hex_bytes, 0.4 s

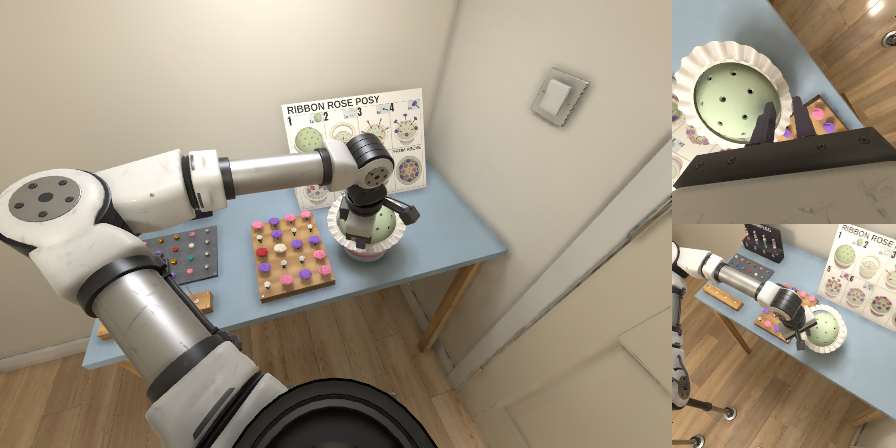R 58 467 405, 4 98 17, -24 18 -95, 24. Base. Camera 1379, 0 72 69, 100 0 0

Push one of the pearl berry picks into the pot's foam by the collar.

7A58367187DB77D835C6F800800800
